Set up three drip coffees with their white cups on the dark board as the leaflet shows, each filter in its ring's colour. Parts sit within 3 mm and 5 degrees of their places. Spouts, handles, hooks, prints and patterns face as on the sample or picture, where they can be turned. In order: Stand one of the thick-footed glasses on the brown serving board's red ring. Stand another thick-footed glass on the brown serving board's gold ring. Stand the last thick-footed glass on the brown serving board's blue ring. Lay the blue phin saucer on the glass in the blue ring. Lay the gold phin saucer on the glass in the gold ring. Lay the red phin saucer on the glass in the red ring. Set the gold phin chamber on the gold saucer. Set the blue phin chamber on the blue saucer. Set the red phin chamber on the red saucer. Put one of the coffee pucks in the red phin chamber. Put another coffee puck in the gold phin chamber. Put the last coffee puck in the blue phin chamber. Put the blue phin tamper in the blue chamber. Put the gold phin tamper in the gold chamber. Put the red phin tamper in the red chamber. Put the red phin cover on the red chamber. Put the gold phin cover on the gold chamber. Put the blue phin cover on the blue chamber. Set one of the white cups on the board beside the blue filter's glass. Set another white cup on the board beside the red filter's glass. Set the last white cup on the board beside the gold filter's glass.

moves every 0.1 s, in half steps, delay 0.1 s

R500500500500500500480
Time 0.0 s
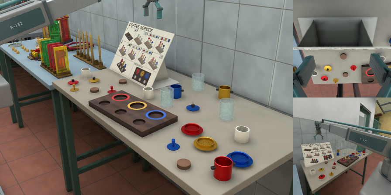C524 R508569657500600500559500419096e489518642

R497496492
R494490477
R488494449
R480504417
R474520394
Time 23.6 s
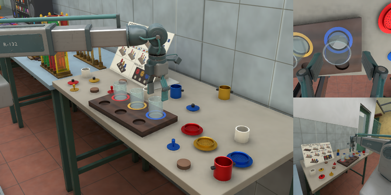C524 R510616523500600500559499419076e484561524

R590490401500506500500
R596506395500506500500
R597518394500506500500
R596528395500506500500
R594532394500506500500
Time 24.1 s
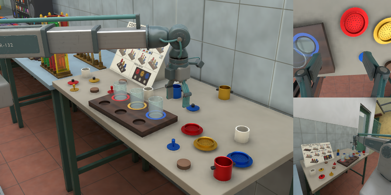C524 R526615506500600500556500417076e501559508

R593536395500506500500
R593538395499506499500
R594540397499506499500
R593542395499506499500
R594542397500506500500
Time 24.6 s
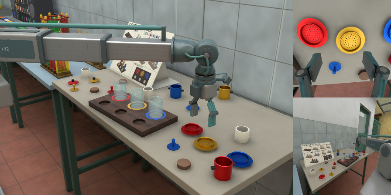C524 R547623483500600500552500415076e521565489

R593542395500506500500
R593540398500506500500
R587540404500506500500
R569536422
R550528443
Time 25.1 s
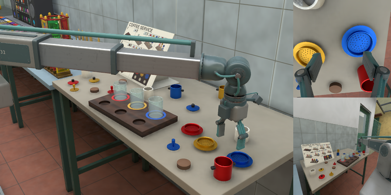C524 R565631462500600500549501413076e540572470

R528518468
hold
R506504494
hold
hold
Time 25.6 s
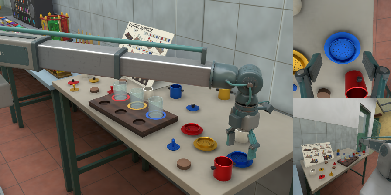C524 R570634457500600500548501412076e546576463

R500500500
R500508500
R499522501499500499500
R500532500
R500534500
R500526500500500500476
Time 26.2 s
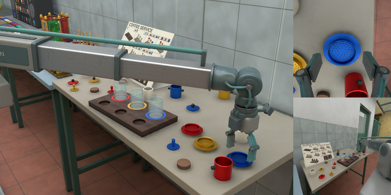C524 R570636457500600500548500412076e546578463

hold
R500506500
hold
hold
hold
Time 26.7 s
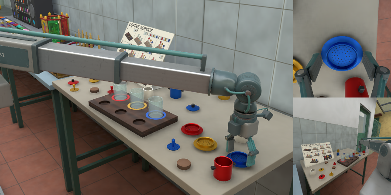C524 R570640457500600500548500412076e546581463

hold
hold
hold
hold
R497486503500500500490
R492468509500500500490
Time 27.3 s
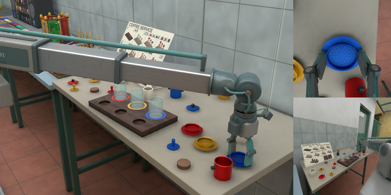C524 R570640457500600500548500412058e546581463

R474448530500500500490
R451436553
R431434578
R417436592
R410440602
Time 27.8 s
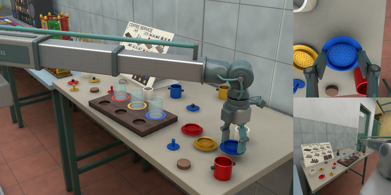C524 R564631463500600500548500412058e540573470

R406446603
R404450605
R404454605
R403456606
R401460608
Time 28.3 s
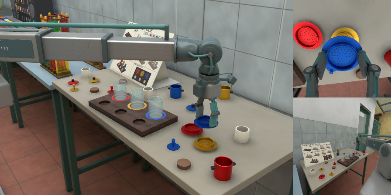C524 R546620484501600500548499412058e521563489

R403462609
R401466608
R400472609
R400478609
R401486608
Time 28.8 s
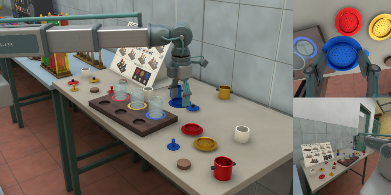C524 R526613506501600500548499412058e501557508

R407498605
R425512583
R447522557
R471520530
hold
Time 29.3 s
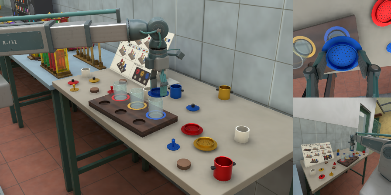C524 R510612524501600499548499412058e484557524

hold
hold
hold
R500510500
R500518500
R501522501
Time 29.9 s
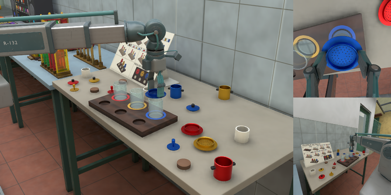C524 R508614527500600500548500412058e483558526

R500520500
R500518500
R500516500501500501511
hold
hold
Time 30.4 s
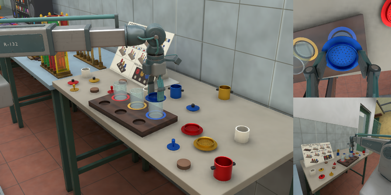C524 R508618527500600500548500412058e483562526

R500502500
hold
hold
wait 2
R501486499
R504474496500502500506
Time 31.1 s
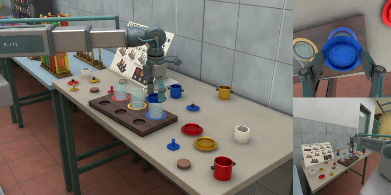C524 R508619527500600501548501412069e483562525

R519464480499510501500
R538462461499522501500
R554470447500534500500
R561482440499540499500
R561492440499544499500
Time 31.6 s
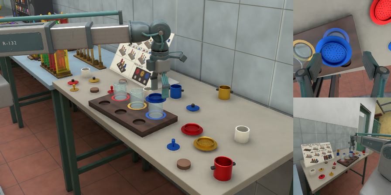C524 R511614523499600500542500409075e488557522

R560504441499546499500
R557516444500548500500
R553528445500548500500
R547542454500548500500
R539558460500548500500
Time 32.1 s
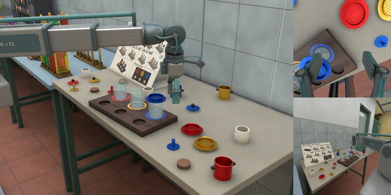C524 R524614510500600500509500400075e499558511

R528574471500548500500
R519582480499546499500
R511578488499536499500
R506564494499526499500
R501542499500514500500
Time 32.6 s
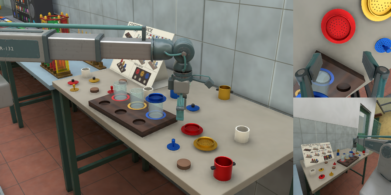C524 R530626505500600500480500402075e505570506

hold
R500508500
hold
hold
hold
